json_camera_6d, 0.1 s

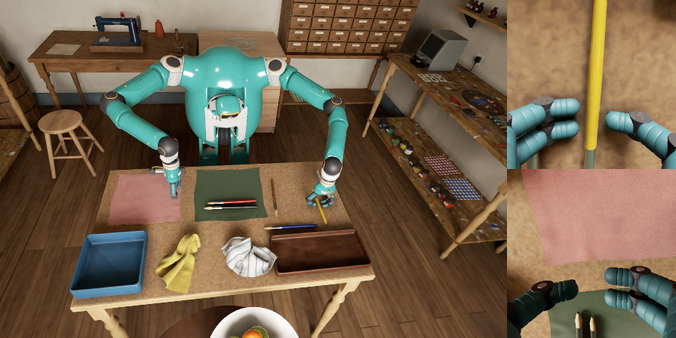R -312 91 1201, -6 72 69, -13 -69 71, 24, tips 0 -21 130, 12 20 131, -12 20 131. L 286 160 1312, -8 73 68, -98 5 -17, 23, tips 0 21 129, 12 -19 130, -12 -19 131. Base. Camera 1000, 7 -72 -69
{"right": {"position": [-0.312, 0.091, 1.201], "rotation": [-0.990, 0.041, -0.136, -0.127, -0.691, 0.712], "gripper": 0.024, "thumb": [0.000, -0.021, 0.130], "index": [0.012, 0.020, 0.131], "middle": [-0.012, 0.020, 0.131]}, "left": {"position": [0.286, 0.160, 1.312], "rotation": [0.162, 0.683, -0.713, -0.983, 0.053, -0.173], "gripper": 0.023, "thumb": [0.000, 0.021, 0.129], "index": [0.012, -0.019, 0.130], "middle": [-0.012, -0.019, 0.131]}, "base": [0.000, 0.000, 0.000]}

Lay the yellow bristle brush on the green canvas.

{"right": {"position": [-0.312, 0.091, 1.201], "rotation": [-0.990, 0.041, -0.136, -0.126, -0.691, 0.712], "gripper": 0.024, "thumb": [0.000, -0.021, 0.130], "index": [0.012, 0.019, 0.131], "middle": [-0.012, 0.019, 0.131]}, "left": {"position": [0.285, 0.162, 1.314], "rotation": [0.162, 0.683, -0.713, -0.984, 0.053, -0.172], "gripper": 0.022, "thumb": [0.000, 0.019, 0.129], "index": [0.012, -0.017, 0.130], "middle": [-0.012, -0.017, 0.130]}, "base": [0.000, 0.000, 0.000]}
